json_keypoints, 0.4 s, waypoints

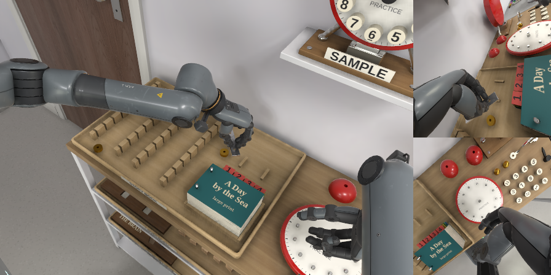R 534 -314 168, -28 81 -52, 16 -50 -85, 45, tips 17 16 123, 26 78 125, 6 78 124, -13 40 66. L 649 -44 96, 1 1 -100, -78 63 0, 5, tips 16 -36 123, 24 -57 124, 6 -59 125, -14 -42 58. Base. Camera 193 -340 727, 50 43 -75, 67 -74 2
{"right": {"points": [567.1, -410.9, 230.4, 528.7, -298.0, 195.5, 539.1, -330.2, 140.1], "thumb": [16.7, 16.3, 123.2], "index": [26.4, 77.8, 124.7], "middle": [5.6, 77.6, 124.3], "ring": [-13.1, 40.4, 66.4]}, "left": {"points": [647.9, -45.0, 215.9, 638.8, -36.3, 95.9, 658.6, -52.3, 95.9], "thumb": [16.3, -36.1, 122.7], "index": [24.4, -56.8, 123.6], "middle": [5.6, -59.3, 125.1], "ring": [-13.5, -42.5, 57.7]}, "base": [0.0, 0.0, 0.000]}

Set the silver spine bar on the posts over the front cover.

{"right": {"points": [566.8, -410.8, 230.6, 528.5, -297.9, 195.5, 539.0, -330.2, 140.1], "thumb": [16.8, 16.1, 123.2], "index": [26.1, 77.9, 124.6], "middle": [5.6, 77.7, 124.3], "ring": [-13.2, 40.4, 66.5]}, "left": {"points": [594.0, -50.8, 248.6, 588.3, -41.8, 128.7, 599.5, -58.4, 128.6], "thumb": [18.4, -49.5, 118.1], "index": [24.4, -52.1, 121.6], "middle": [5.6, -51.2, 121.0], "ring": [-13.4, -42.5, 58.0]}, "base": [0.2, 0.0, 0.000]}
